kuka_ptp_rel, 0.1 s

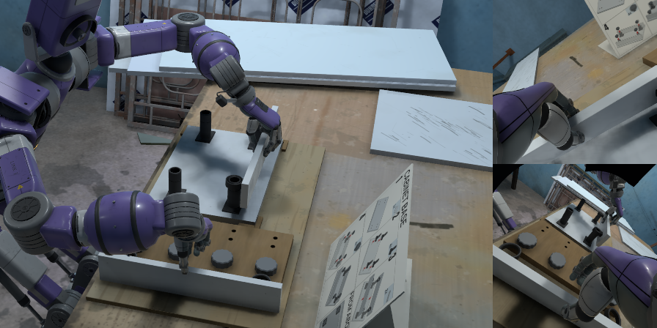R joints 102 60 -55 76 112 -93 -73, 525 -317 891, 0 0 -100, 0 100 0, 43, tips 15 17 124, 24 75 125, 6 76 125, -10 40 66. L joints 122 46 -86 107 58 -76 66, 589 149 891, -2 -1 -100, -100 -4 2, 11, tips 15 -32 125, 25 -57 126, 6 -59 125, -10 -43 56. Torso joints 314. Base. Camera 854 -1510 1941, -15 82 -55, 98 21 5

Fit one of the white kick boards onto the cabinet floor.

R: GRIP(43.4)
L: PTP_REL {A1 -0.74, A2 0.07, A3 -0.31, A4 0.42, A5 -1.29, A6 0.41, A7 0.66}
L: GRIP(0.1)
